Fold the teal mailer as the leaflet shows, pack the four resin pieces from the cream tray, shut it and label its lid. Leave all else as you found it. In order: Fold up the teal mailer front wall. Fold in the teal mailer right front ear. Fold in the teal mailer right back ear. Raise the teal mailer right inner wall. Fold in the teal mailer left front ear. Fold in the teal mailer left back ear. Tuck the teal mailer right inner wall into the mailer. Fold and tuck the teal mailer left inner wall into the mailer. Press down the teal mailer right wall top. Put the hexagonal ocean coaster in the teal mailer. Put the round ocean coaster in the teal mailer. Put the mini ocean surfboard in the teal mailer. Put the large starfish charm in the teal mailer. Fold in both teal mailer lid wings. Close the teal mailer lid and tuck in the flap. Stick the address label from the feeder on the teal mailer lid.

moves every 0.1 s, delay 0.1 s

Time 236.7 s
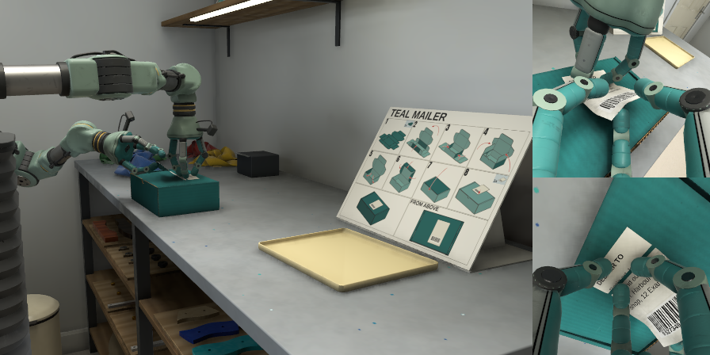C510 R446560610501600501412501453023t500481646i517510646m483510646e414498546 L426550608591519464491423436029t500523647i519489647m480489646e316566662

L499499498
Ri502502501 L497499497
L494499496
R498509498t500494503 L493499496m500501500e496507494
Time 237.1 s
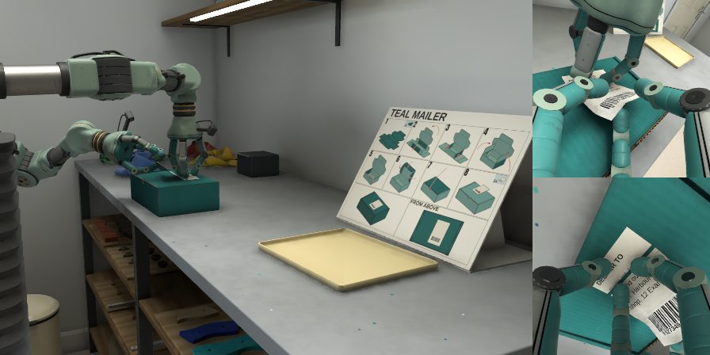C510 R446560610501600501412501453023t500481646i517509646m483510646e414498546 L425550608591519464491423436030t500523647i519489647m480488647e316566661

L492498495e495510491
L492500495m500499500e496512489
Rm496502501 L494499496m500499500e497510491
Rt500493503 Le498506494
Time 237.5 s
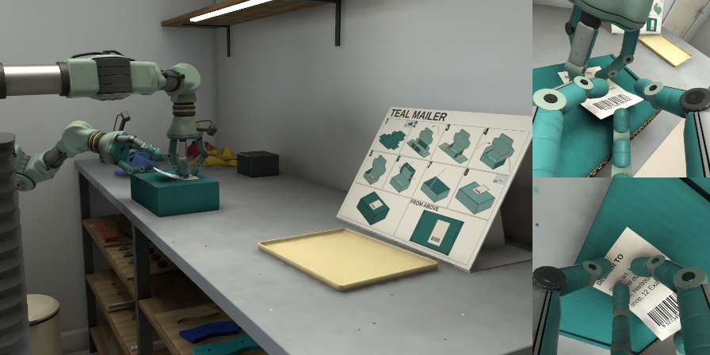C510 R446560610501600501412502453023t500481646i517509646m483510646e414498546 L423549607591519464491423437029t500523647i519489647m480489647e314568659

Ri502503501
Ri502503502m497501502
hold
Rm498501502
R498507498 L499498501t500504500i504498500m497498500
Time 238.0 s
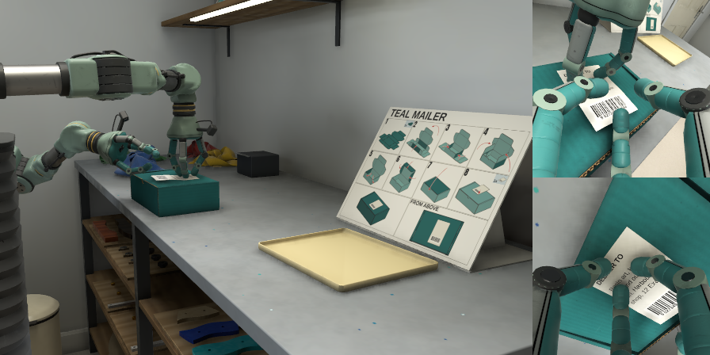C510 R446560610501600501412501453024t500481646i517509646m482510647e414498546 L422549606591519464491423436030t500523647i519489647m480488647e314570658

R498498498t500493503 L493492509t500512500i511494500m489494500
R497487497 L485483520t500514500i513493500m487493500
R488482493t500493503i502504501 L479476529i510494500
R478479489t500496502i500501500m501500500 L475473532
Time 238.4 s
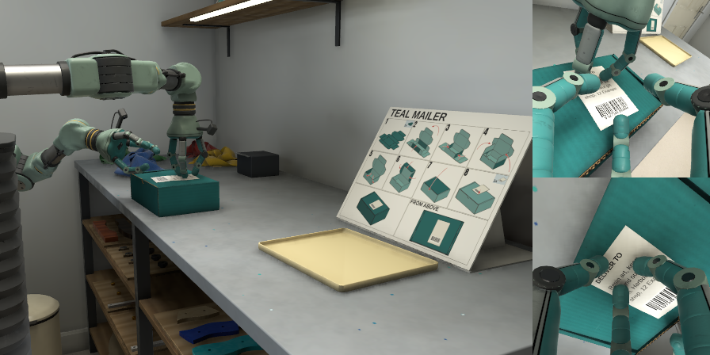C510 R445558609500600500412500453031t500474649i519512648m480511648e414496545 L419546612591519464491423437056t500536647i531482647m469482647e310567663

R468485484t500504499i499498499m502499499e513495473 L474472532
R465492482t500506498 L475473529
R468504483t500506497 L482480521
R474513487m501500499
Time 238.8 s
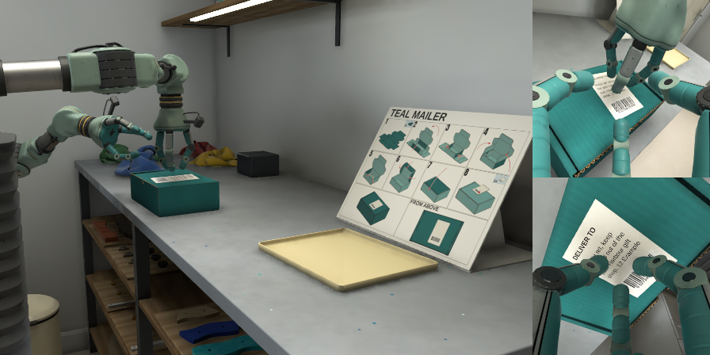C510 R435555605501600500412501452026t500479648i518511647m482510647e419495536 L411538622592519464491423436060t500538647i533481647m467481647e302558672

R484517491t500501499
R491516495
R497513497
R498511498
